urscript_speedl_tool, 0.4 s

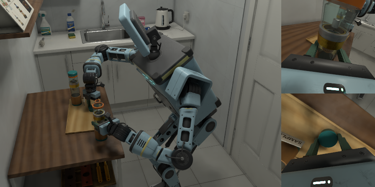R -324 916 1530, 0 100 -1, 81 0 -59, 59. L -242 832 1246, -65 16 74, 75 1 66, 58. Base. Camera 939, -1 47 88, 100 2 0

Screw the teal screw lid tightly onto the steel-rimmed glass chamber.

speedl(in_tool([-0.008, 0.009, -0.059, 0.00, 0.00, -0.07]), a=5) # right
rq_move(144) # right
speedl(in_tool([0.000, 0.000, 0.000, 0.00, 0.00, 0.00]), a=5) # left
rq_move(146) # left
set_base([0.000, 0.000, 0.000])
